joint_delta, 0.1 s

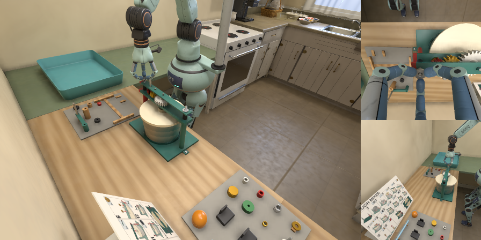R joints -20 17 111 -1 48 -40, 408 152 247, -2 1 -100, 49 87 0, 18, tips 0 -18 133, 14 7 133, -15 8 133. Torso joints 306. Base. Camera 828 818 661, -55 -53 -64, -74 67 7

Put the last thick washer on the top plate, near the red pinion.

R499502502500495506485t500506497i494497496m508496495 B500500500
